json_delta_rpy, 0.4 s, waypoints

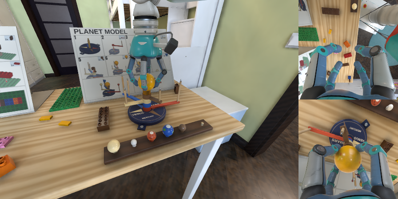R 479 9 114, 0 0 -100, 12 99 0, 44, tips 0 -29 123, 29 0 123, 0 28 123, -29 0 123. L 310 205 315, -1 0 -100, -41 -91 1, 42, tips 0 27 123, 27 0 123, 0 -28 123, -28 0 123. Base. Head 0 31. Camera 169 0 241, 86 0 -51, 0 -100 0

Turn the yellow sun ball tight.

{"right": {"position": {"x": -0.9, "y": -1.0, "z": 2.4}, "rotation": {"roll": 0.0, "pitch": 0.0, "yaw": -52.1}, "grip": 0.23, "thumb": {"thumb_x": 0.0, "thumb_y": 24.7, "thumb_z": -10.8}, "index": {"index_x": -29.9, "index_y": 0.0, "index_z": -15.6}, "middle": {"middle_x": 0.0, "middle_y": -32.2, "middle_z": -16.8}, "ring": {"ring_x": 31.9, "ring_y": 0.0, "ring_z": -16.7}}, "left": {"position": {"x": -0.8, "y": -0.2, "z": -0.1}, "grip": 0.34, "thumb": {"thumb_x": 0.0, "thumb_y": -0.3, "thumb_z": -0.1}, "index": {"index_x": 0.6, "index_y": 0.0, "index_z": 0.0}, "ring": {"ring_x": -0.1, "ring_y": 0.0, "ring_z": -0.1}}}
